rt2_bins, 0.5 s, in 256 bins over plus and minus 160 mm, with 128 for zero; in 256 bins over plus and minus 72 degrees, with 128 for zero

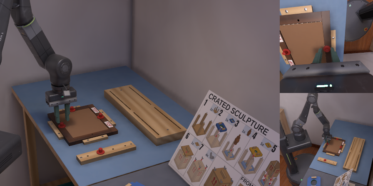R 350 -192 54, 0 0 -100, -76 65 0, 28. Base. Camera -983 -976 905, 85 30 -43, 34 -94 3

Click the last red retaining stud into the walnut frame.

0 86 44 135 128 128 128 190 128 128 128
